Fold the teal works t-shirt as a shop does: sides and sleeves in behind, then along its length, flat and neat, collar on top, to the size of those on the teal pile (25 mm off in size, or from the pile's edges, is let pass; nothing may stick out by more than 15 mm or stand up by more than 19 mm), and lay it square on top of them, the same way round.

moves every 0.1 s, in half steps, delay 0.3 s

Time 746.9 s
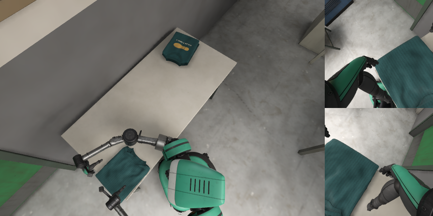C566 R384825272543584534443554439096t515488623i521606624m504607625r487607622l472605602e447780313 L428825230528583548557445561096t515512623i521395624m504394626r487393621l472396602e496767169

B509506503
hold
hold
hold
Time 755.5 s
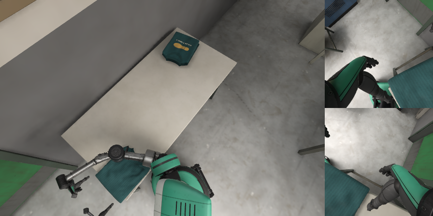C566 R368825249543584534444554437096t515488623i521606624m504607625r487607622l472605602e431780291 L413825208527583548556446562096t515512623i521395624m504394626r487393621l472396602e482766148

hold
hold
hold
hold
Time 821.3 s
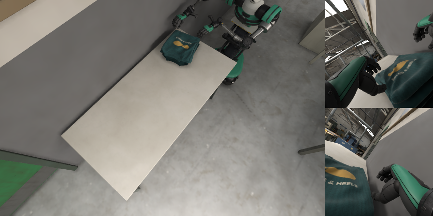C566 R539822605454575452443434451048t515516625i521578625m504578625r487579622l472581610e620812708 L593821576442574467557566549048t515485625i521422625m504422626r488421622l472419609e702819553

R477474468509498488500t500498500i500502500m500502500r500502500l500502500 L478476467510498489500t500502500i500498500m500498500r500498500l500498500
R477474468511496487500t500496500i500504500m500504500r500504500l500504500 L480474467511496487500t500504500i500496500m500496500r500496500l501498500e480466503
R479472471512496485500i500502500r500502500l500502500 L481474470512494485500t500502500m500498500r500498500l500499500e479454499
R484472475512494485500t500497500i500503500m500503500r500503500l500503500 L484474475512494485500t500503500i500497500m500497500r500497500l501499500e480446497
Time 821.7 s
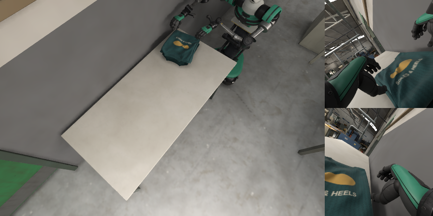C566 R534818597462582457438443447055t515512625i521582625m504582625r487583622l472585610e614811697 L588817568449581473562557553055t515488625i521418625m504418626r488418622l472415609e700814553

R488474481514494486500m500502500 L486472480514494486500r500498500l500497500e483444500
R490472488513494488500 L490472486513494488500r500498500l500499500e484444503
R493472491513496488500 L495472490513496488500l500499500e486446503
R494474494513496488500 L498474495512496485500e487448506
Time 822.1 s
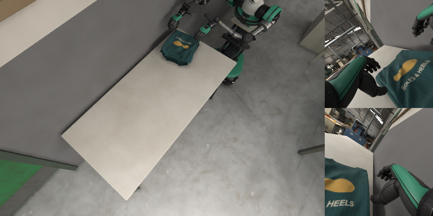C566 R530813591473589463434455440062t515509625i521585625m504585625r487586622l472588609e610806685 L584812563459589479566545560061t515491625i521415625m504415626r488415622l473413609e695804553

R496474494513496488500t500499500 L496474494512494485500t500501500i500499500m500499500l500499500e488448510
R495476496513496488500 L496476494513494488500e486454514
R497474497513496488500 L497474497513494488500e489458517
R499476497512494490500 L499476497512494490500e489464519
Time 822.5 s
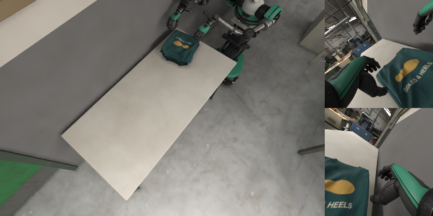C566 R529808590483594472433468433063t515508625i521586625m504586625r487587622l472589609e608799675 L583807561469594486568532566063t515492625i521414625m504414626r488413622l473412609e692792555

R498480499510494491500 L499480497510496491500e489468519
R498486499506498494500 L501486498506498494500
L500494500
hold
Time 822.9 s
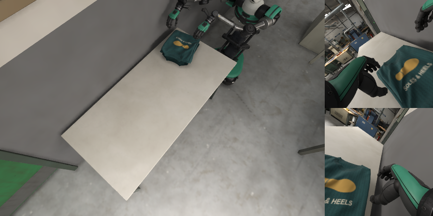C566 R529803589492598480433480428064t515507625i521586625m504586625r487587622l472589609e607791666 L583802561477597494567520572064t515493625i521414625m504414626r488413622l472411609e690785559

hold
hold
B504501500
B511503499
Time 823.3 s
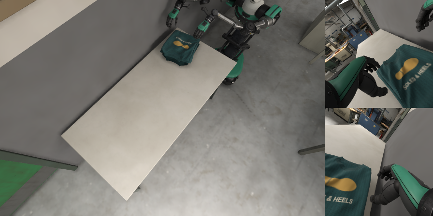C566 R529802589494598482433483428064t515507625i521586625m504586625r487587622l472589609e607790665 L583801561479598496567517572064t515493625i521414625m504414626r488413622l472411609e689784560

B518505498
B524506497
B529507496
B531507496
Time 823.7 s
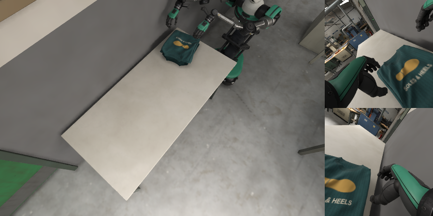C566 R526802586494598482433482428064t515507625i521586625m504586625r487587622l472589609e605790662 L580801557479598495567518572064t515493625i521414625m504414626r488413622l472411609e687784556

B531507496
B528507497
B524506497
B518504498
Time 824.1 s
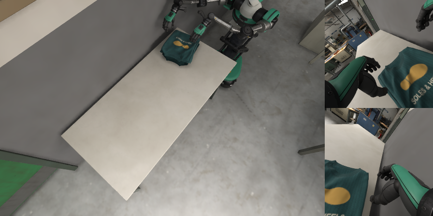C566 R518802578494598482432483429064t515507625i521586625m504586625r487587622l472589609e598790653 L572802548479598496568517571064t515493625i521414625m504414626r488413622l472411609e679784546

B511503499
hold
R505496504
hold
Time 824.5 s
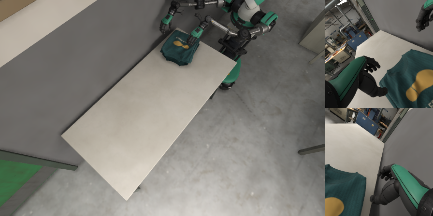C566 R513802572494598482432483429064t515507625i521586625m504586625r487587622l472589609e593790647 L567802542479598496568517571064t515493625i521414625m504414626r488413622l472411609e673784539

hold
hold
hold
hold
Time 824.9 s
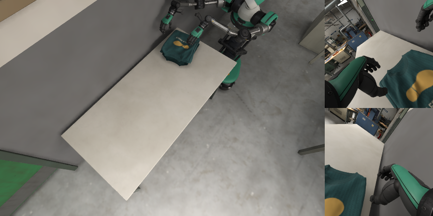C566 R514802572494598482432482429064t515507625i521586625m504586625r487587622l472589609e594790647 L567801543479598496568518571064t515493625i521414625m504414626r488413622l472411609e674784539

hold
hold
hold
Ll500499500
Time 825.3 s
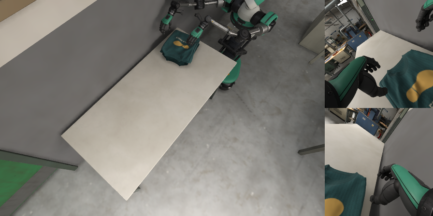C566 R513802572494598482432483429064t515507625i521586625m504586625r487587622l472589609e593790647 L567801543479598496568518571064t515493625i521414625m504414626r488413622l472411609e674784539

Lt510494501i500493499m500498500r500499500
Lt540474496i501480497m500485501r499492500l499497499
Lt555449481i503458484m500460495r498478499l496490496
Lt544430462i504456478m501443482r497458488l491477487
Lt506427453m501451476r496454478l489471480
Lt488450465r497467479l491473478
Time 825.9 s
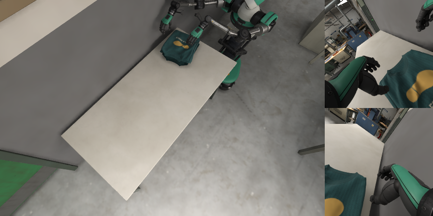C566 R513802572494598482432483429064t515507625i521586625m504586625r487587622l472589609e593790647 L567801543479598496568518571062t540480625i522400624m504405627r487409622l472410609e674784539

Lt484475483i502492492m500489490r498484487
Lt491491493i501494493r499493494l498494493
Ri500501500 Lt495497499m500499499l499498498
Rt510506501i500507499m500503500r500501500 Li500498498
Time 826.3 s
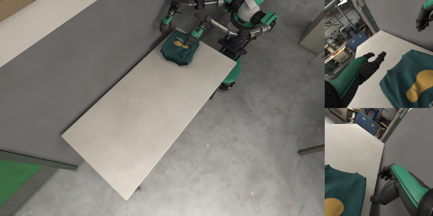C566 R513802572494598482432483429064t515507625i521586625m504586625r487587622l472589609e593790647 L567801543479598496568518571031t563402577i526362603m504349604r483360602l461381590e674784539

Rt538524496i501520497m500517501r500508500l500502499 Ll500500499
Rt554549482i504542484m500542495r499522499l496511495 Lt499500501l500500499
Rt545569463i505544478m500551486r497542488l493519490 Lt500499500
Rt509574454i504531481m500547477r496547478l489529480
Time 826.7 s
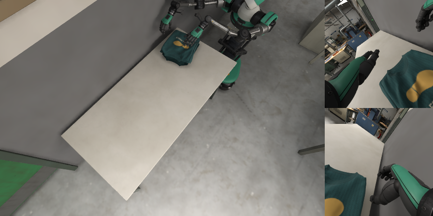C566 R513802572494598482432483429064t520510625i521590625m504588625r487587622l472589609e593790647 L567801543479598496568518571030t556397575i527356596m504347602r482355598l460377586e674784539

Rt485554463m500523485r496533479
Rt486525482i501509491m500511491r498516487
Rt492507497m500505495r499506494l499504495
Rt495502501l499503496 Lt500499500
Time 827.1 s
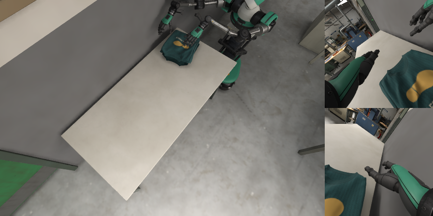C566 R513802572494598482432483429038t573588583i526636604m504645610r484635607l463613595e593790647 L567801543479598496568518571030t557397575i527356597m504347602r482355598l460377585e674784539

R507502498499500502500 L503502499503498503500t498499500
R515506495t496502499 L507506498504494508500t499500500e509506482
R520510492499498504500 L508510496505492510500t501500500
R522512491499498504500 L508510496506490513500t500501500e513506475
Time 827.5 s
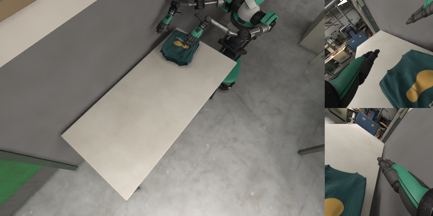C566 R513802572494598482432482429030t558602575i527643597m504652603r483645598l461622586e593791647 L567801543479598496568518571029t556396574i527356597m504347602r482355598l460377585e674784539

R524514494499498504500 L508512495508490513500t500499500e514502473
R524514494499498504500 L508510495508490513500e516498474
R526514492496498505500 L508512495508488513500e514504478
R526516492496498505500 L510512495510488514500e514512479
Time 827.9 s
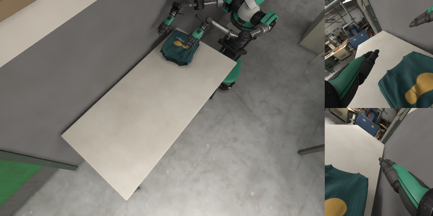C566 R517805571491598481433480429029t555604574i527643597m504653602r483645598l460623585e594795652 L568804542471596498562520576030t556396574i527356597m504347602r482355598l460377585e677785533

R526518492499498504500 L508514495510488514500
R526516492499498504500 L508512495509488516500
R525522494498498506500 L508514495509488516500
R525522494 L506512494509486516500
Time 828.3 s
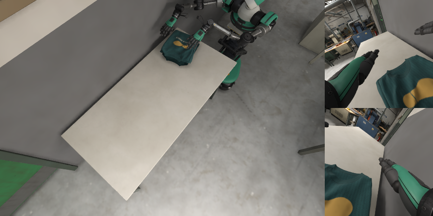C566 R522808569488597479434476428029t555604574i527643597m504653602r483645598l460623585e594800657 L570806541461592501553521582029t555396574i527356597m504347602r482355598l460377585e680787529

R525522494496498505500 L506512496510486519500
R525522496496498505500 L506514494510488519500
R522522497498498506500 L507512492512488521500
R522524497498498506500 L507510492513490524500
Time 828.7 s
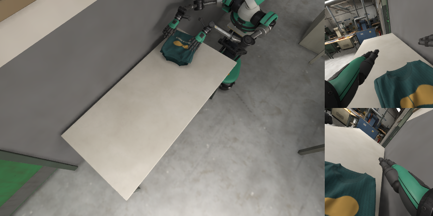C566 R528812567485596477436473428029t555604574i527643597m504653602r483645598l460623585e595804662 L571809540450587503542521588029t555396574i527356597m504347602r482355598l460377585e682793526

R520526497498498506500 L505510491513490524500
R518526498498498506500 L503510491513488524500e516522486
R516526502496498505500 L503510491512488526500
R516528502496496505500 L503510491512490526500
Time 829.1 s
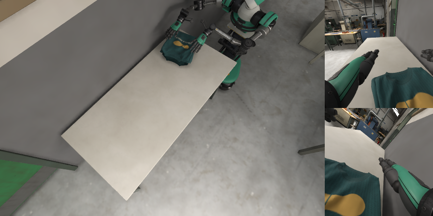C566 R532817567480595475439468428029t555604574i527643597m504653602r483645598l460623585e597807666 L571811538436577505531519593029t555396574i527356597m504347602r482355598l460377585e686799523

R516526504494496504500 L504508489513490524500
R517528506495496502500 L503510491513490524500
R516528510495496502500 L503512491512488526500
R514528509496494505500 L503512492512488526500
